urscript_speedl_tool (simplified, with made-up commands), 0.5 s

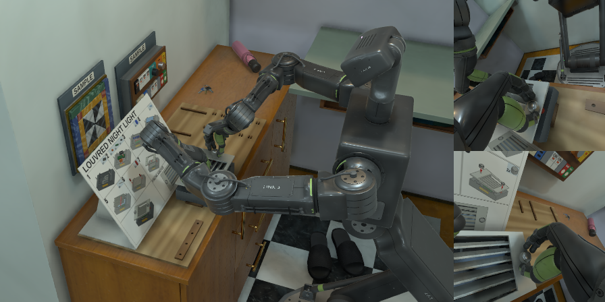R -20 1085 1432, -3 100 3, -54 -5 84, 28, tips 15 25 124, 24 68 125, 6 69 125, -10 41 62, -22 40 55. L -77 1084 1278, 4 100 2, -92 4 -40, 26, tips 15 -27 123, 24 -67 125, 6 -69 125, -10 -43 56, -22 -42 51. Base. Camera 1181, 1 61 80, 100 -2 0

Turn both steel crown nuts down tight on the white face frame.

right: speedl(in_tool([-0.001, -0.001, -0.004, 0.01, 0.06, -1.52]), a=5)
right: rq_move(179)
right: set_thumb([0.000, 0.000, 0.000])
right: set_index([0.000, 0.000, 0.000])
right: set_middle([0.000, 0.000, 0.000])
right: set_ring([0.000, 0.000, 0.002])
right: set_little([0.000, 0.000, 0.005])
left: speedl(in_tool([0.000, 0.002, -0.004, -0.02, -0.06, -1.51]), a=5)
left: rq_move(180)
left: set_thumb([0.000, 0.002, 0.001])
left: set_index([0.000, -0.002, 0.000])
left: set_middle([0.000, 0.000, 0.000])
left: set_ring([0.001, 0.004, 0.014])
left: set_little([0.000, 0.002, 0.008])
set_base([0.000, 0.000, 0.000])
